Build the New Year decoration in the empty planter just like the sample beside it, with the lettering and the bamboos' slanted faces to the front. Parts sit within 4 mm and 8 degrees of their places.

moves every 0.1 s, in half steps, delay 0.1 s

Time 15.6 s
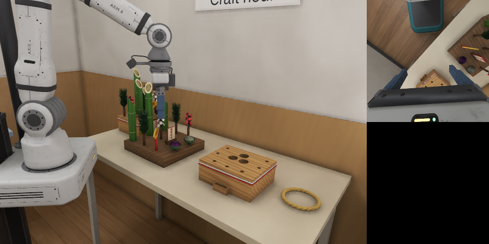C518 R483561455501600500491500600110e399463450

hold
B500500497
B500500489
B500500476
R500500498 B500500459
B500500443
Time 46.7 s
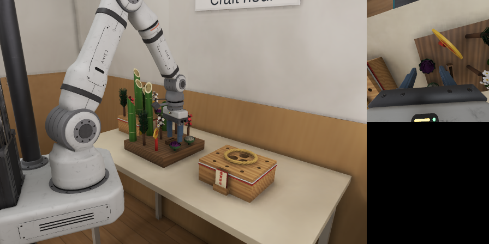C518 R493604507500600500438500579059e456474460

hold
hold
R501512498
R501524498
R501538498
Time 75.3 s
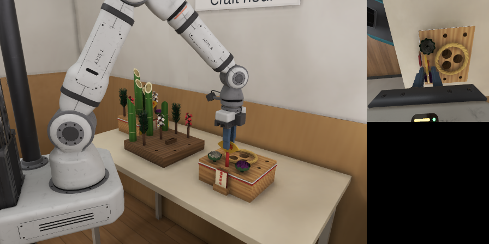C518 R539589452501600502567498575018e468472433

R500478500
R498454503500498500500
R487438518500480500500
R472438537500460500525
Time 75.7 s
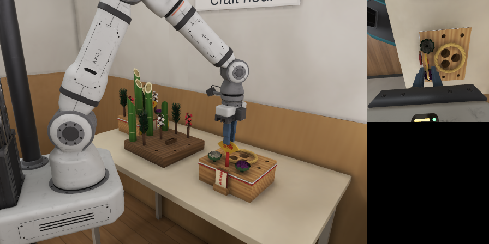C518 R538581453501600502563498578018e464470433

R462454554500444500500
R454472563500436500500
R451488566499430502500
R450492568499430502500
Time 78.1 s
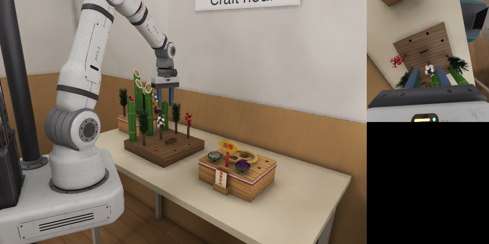C518 R479576533500600500421500439043e444471461

R472542537500460500500
R488542516500482500500
R498526503
hold
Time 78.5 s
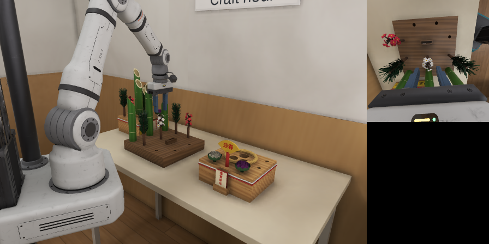C518 R475584538500600499434500425043e445475467

R501500498
hold
R500500500
hold
hold
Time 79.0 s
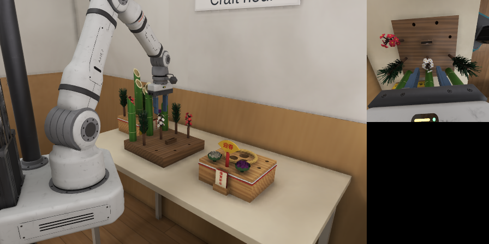C518 R475584538500600500433500426043e445474467

hold
R500518500
R498540499
R498562499
R500568500
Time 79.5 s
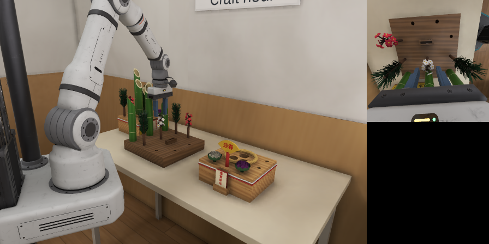C518 R475591538500600500433500426043e446476470

R500560500
R500546500
R498524499
hold
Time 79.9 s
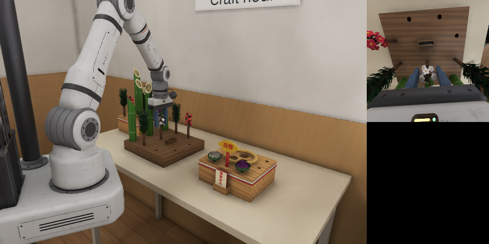C518 R475601538500600500433500426043e448480475

hold
R500498500500500500497
R502500501500500500496
hold
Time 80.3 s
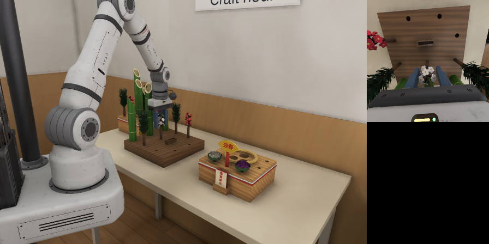C518 R475601538500600500433500426039e448480475

R500500500500500500497
hold
R500498500500500500497
hold
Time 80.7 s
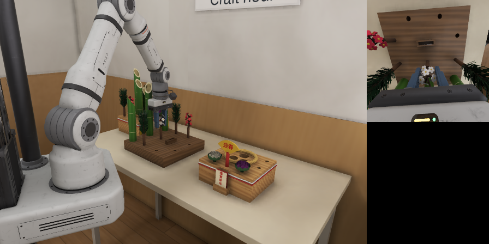C518 R475601538500600500433500426033e448480475

R500500500500500500497
hold
hold
R498500499500500500497
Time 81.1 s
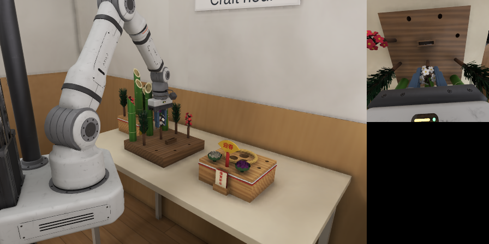C518 R475601538500600500433500426030e448480475

hold
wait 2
R500500500500500500497
R500496500
R500480500
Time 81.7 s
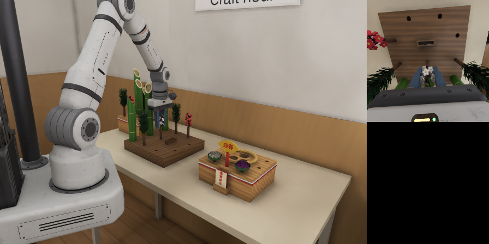C518 R475601538500600500433500426028e448480475

R500458500
R500436500
R506424499
R525418490
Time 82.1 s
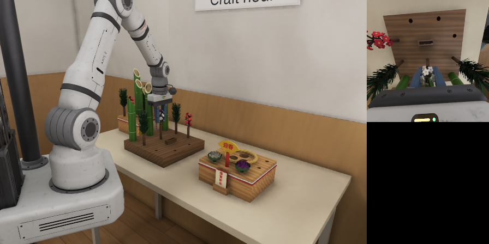C518 R475591538500600500433500426027e446476469

R547420478499502502500
R573438466499504502500
R590460457500504500500
R598478448500504500500
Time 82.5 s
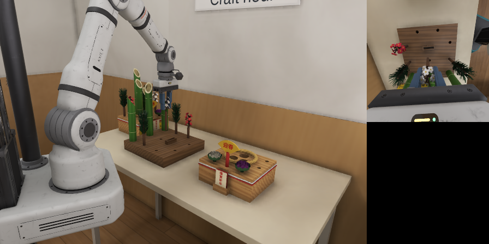C518 R486577533500600500432500427027e448473462

R598488441500504500500
R594492436500504500500
R590494431500504500500
R585492424498506499500
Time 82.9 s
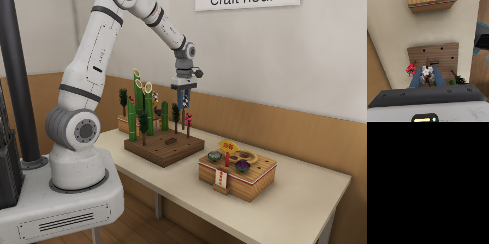C518 R506575521499600500430500429027e455473457

R581492419
R578492417499504497500
R576492416500504500500
R575492415500506500500
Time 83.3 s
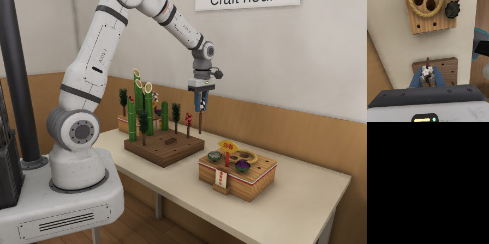C518 R522573504500600500428500431027e460472450

R573494413500506500500
R571494412
R571492410498504499500
R571492410498504499500
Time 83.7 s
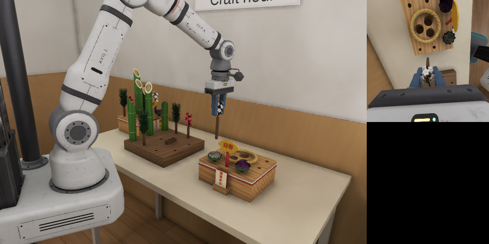C518 R537572486499600501426500433027e466473444

R571494410498506499500
R569496409500506500500
R571498410
R568500410500504500500
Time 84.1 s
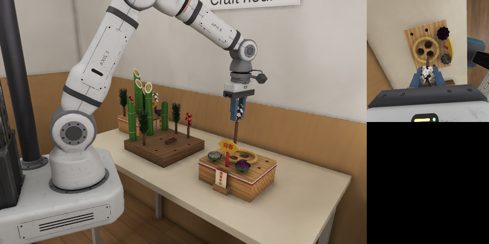C518 R552571468499600500423500436027e473476438

R564506417498504499500
R548516438
R529526461498502499500
R512526484
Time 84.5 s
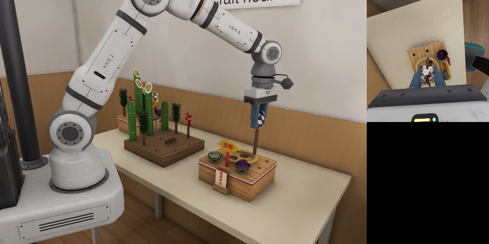C518 R563573453499600500422500438027e480479434

R503518495
R499510502
hold
hold
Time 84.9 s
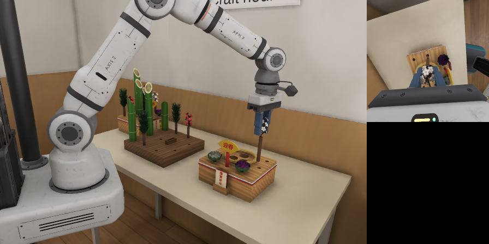C518 R564576452500600500421500438027e481480434

R500498500
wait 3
R503512495
R505522492
R505528492
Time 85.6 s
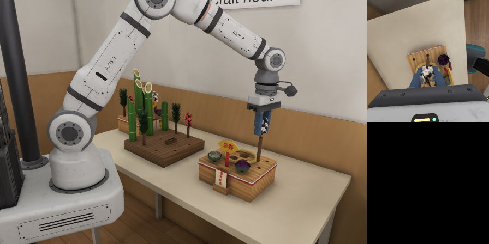C518 R564577451500600499421500438027e483481434

R502522497
R500520500
R500524500
R500534500
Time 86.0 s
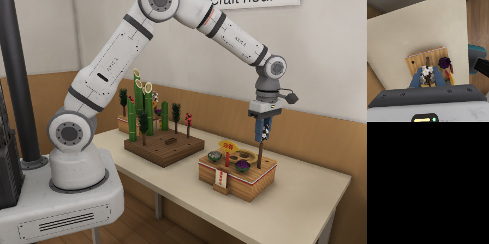C518 R565582451500600500421500438027e484482434

R498542499
R500540500
R500532500
R500518500
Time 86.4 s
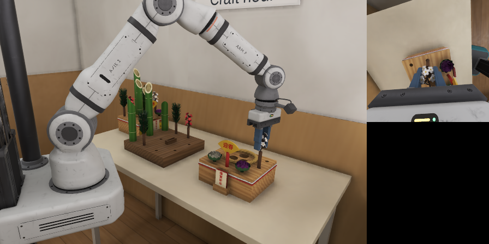C518 R565590451500600499421500438027e487485435

hold
hold
R500500500500500500515
hold
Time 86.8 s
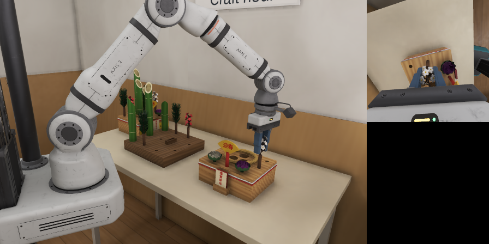C518 R565592451500600500421500438027e488485435

hold
hold
hold
hold
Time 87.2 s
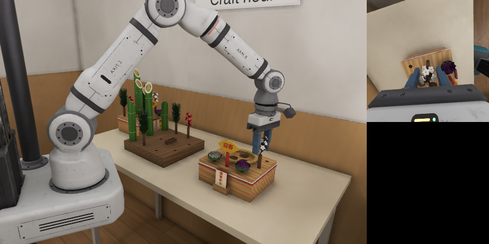C518 R565592451500600500421500438042e488485435

hold
R500478500
R500452500
R500424500
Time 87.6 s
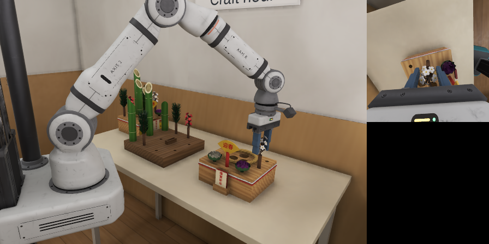C518 R565589451500600500421500438042e486483435

R496416507
R477432537
R453460572
R438484596
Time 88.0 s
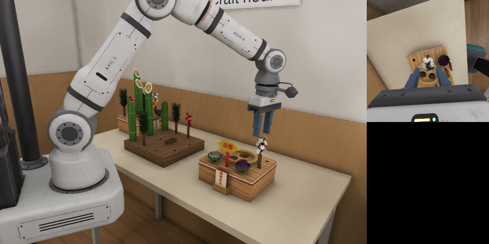C518 R562575455500600500421500438042e479479436

R438496600
R437502600
R436504602
R435504601
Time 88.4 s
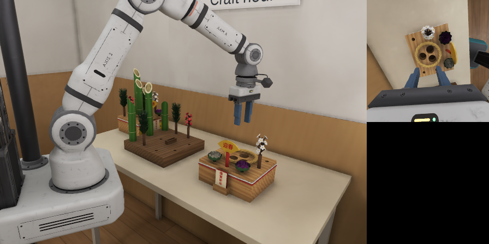C518 R549574475500600499421500438042e472476444

R435504601
R435506601
R436506602
R436506602
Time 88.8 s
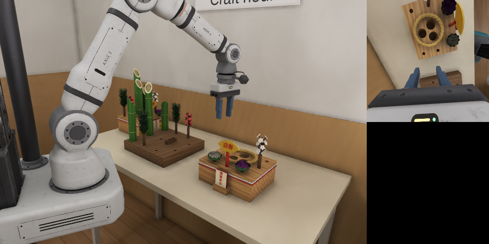C518 R536575496500600499421500438042e467476451

R436504602
R436504602
R437504600
R437508600
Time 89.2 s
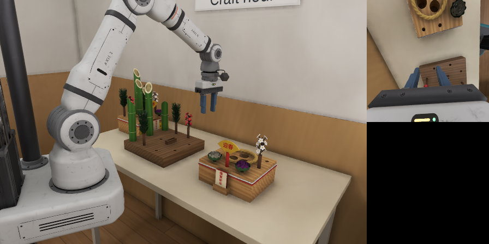C518 R523576517500600500421500438042e463477460

R436510599
R440514597
R445522588
R463532559
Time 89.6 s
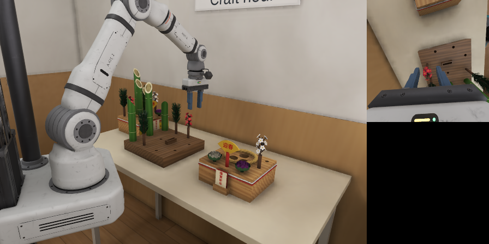C518 R511578537500600500421500438042e460482471

R480536528
R494524506
hold
hold
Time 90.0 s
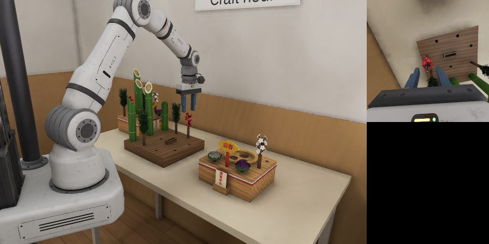C518 R507584543500600500421500438042e461484474

R501500498
hold
hold
hold
R501518498
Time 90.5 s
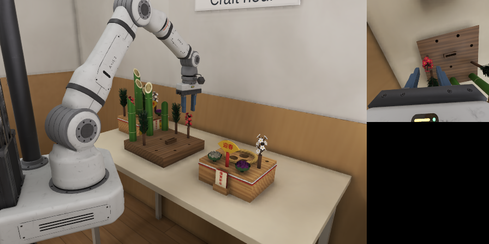C518 R507584542499600500421500438042e461484474

R504540498
R504562498
R500568500
R498560499
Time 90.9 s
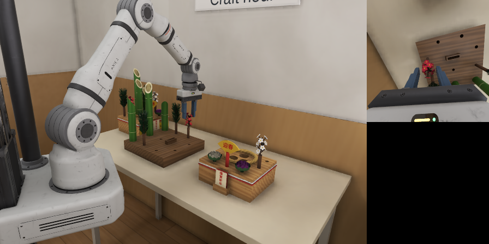C518 R507595542499600500421499438042e463487477

R500544500
R500524500
hold
hold
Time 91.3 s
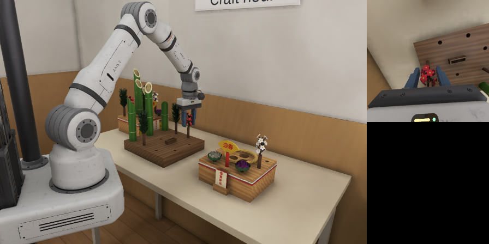C518 R507601542499600500421499438042e465490480

R500498500501500498497
R500500500501500498496
hold
hold
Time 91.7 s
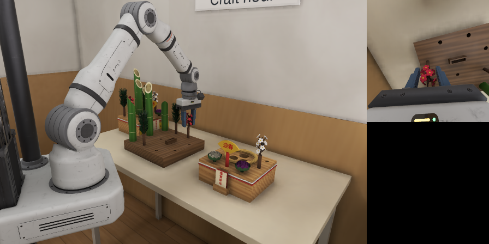C518 R507601542500600501421500438038e464489479

R500498500500500500497
hold
R500498500500500500497
hold
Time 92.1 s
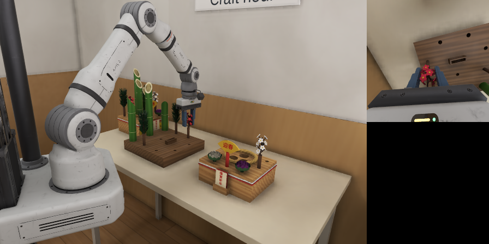C518 R507601542500600500421500438032e464489479

R500500500500500500497
hold
hold
R500500500500500500497
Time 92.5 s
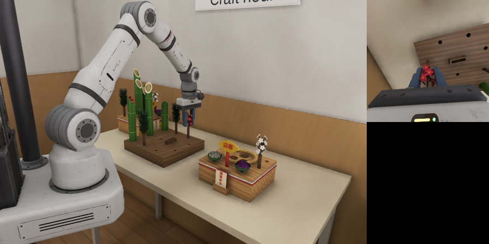C518 R507601542500600500421500438030e464489479

hold
hold
R500500500500500500497
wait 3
R500488500
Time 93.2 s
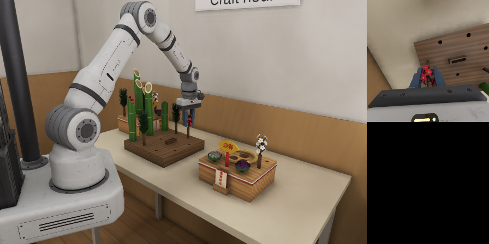C518 R507601542500600500421500438027e464489479

R500468500
R501446498
R501428498
R506418487500502500500
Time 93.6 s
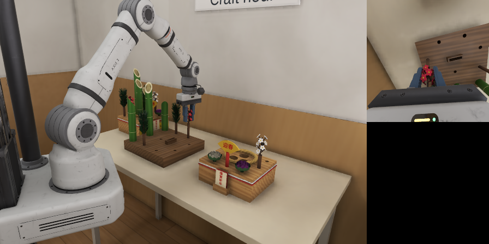C518 R507591542500600501421500438027e462486476

R514412466
R524422439499504502500
R534444415499506502500
R541466401500510500500
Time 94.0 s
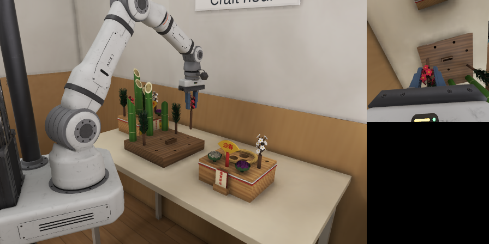C518 R512576531500600500420500440027e460479466

R544478395500510500500
R543484393498508499500
R545486394498508499500
R543486393498508499500
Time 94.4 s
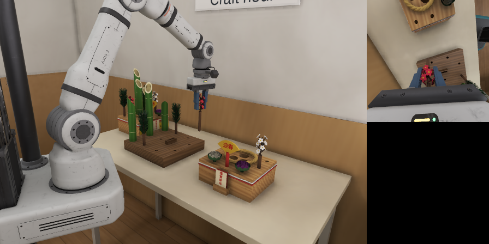C518 R521573510500600500416500446027e459473454

R542486394500508500500
R542488394499508502500
R543492397499508502500
R535506413498508499500
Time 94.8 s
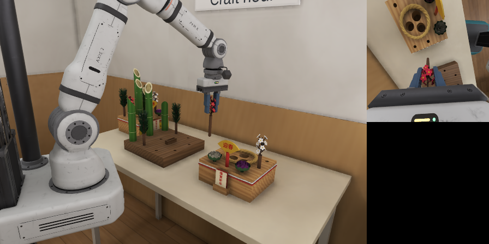C518 R530570488499600501413500451027e460471444

R524522442
R512530470498502499500
R505526489
R499516497
